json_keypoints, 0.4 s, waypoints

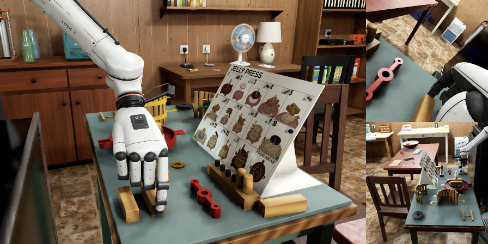R 443 -383 46, 0 0 -100, -10 -99 0, 66, tips 21 6 177, 22 125 178, 9 61 94, -14 58 84, -30 58 76. Base. Camera 225 -959 414, 44 84 -31, 89 -46 0
{"arm": {"points": [443.8, -382.5, 166.2, 447.9, -339.7, 46.1, 439.0, -425.7, 46.3], "thumb": [21.3, 5.7, 176.7], "index": [21.6, 125.4, 178.1], "middle": [9.0, 61.5, 94.0], "ring": [-14.1, 58.1, 84.0], "little": [-30.3, 57.9, 76.2]}, "base": [0.0, 0.0, 0.000]}

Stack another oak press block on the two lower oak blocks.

{"arm": {"points": [450.3, -355.3, 210.2, 453.6, -319.9, 90.2, 446.3, -391.0, 90.3], "thumb": [21.6, 20.7, 176.6], "index": [22.2, 109.6, 178.3], "middle": [9.0, 62.5, 90.0], "ring": [-14.1, 59.1, 80.0], "little": [-30.3, 58.9, 73.2]}, "base": [0.1, 0.1, 0.000]}
